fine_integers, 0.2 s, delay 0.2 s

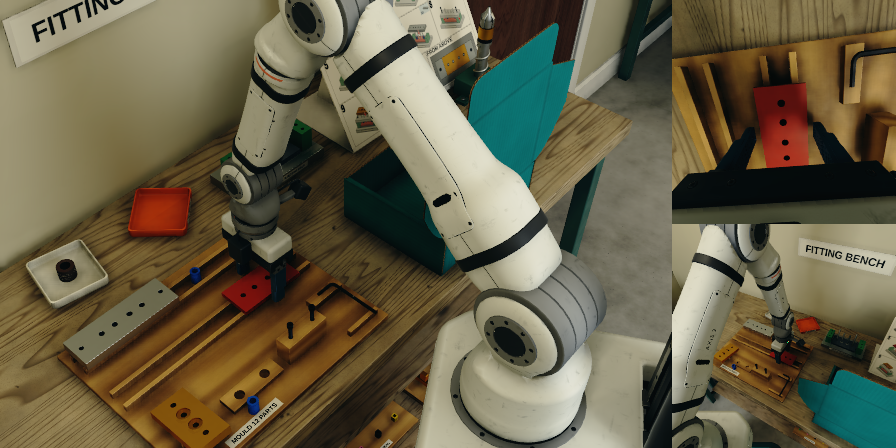R 467 -219 887, 1 0 -100, -86 51 0, 72. Base. Camera 137 646 1913, 17 -69 -70, -97 -23 0
46713,-21897,88680,-15566,27218,-19,7222,0,0,0

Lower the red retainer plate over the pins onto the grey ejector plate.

46694,-21882,88723,-15564,27213,-31,3222,2,0,-5
